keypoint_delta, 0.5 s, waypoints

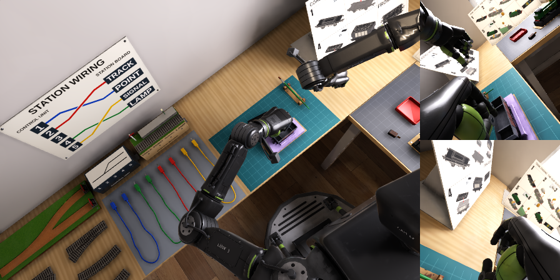R 245 929 506, 4 100 3, 84 -4 54, 14, tips 17 26 106, 17 68 108, 6 43 74, -10 40 66, -22 39 59. L 98 976 373, 18 97 15, -78 23 -58, 0, tips 21 -44 80, 18 -47 124, 6 -43 74, -10 -40 66, -22 -39 60. Base. Camera 1825, -15 93 33, 99 16 0

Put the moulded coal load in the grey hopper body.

R488506497505500500494500501t500501500i500500500m500500500r500500500l500500500 L480490504t500500500i500499500m500500500r500500500l500500500 B500500500
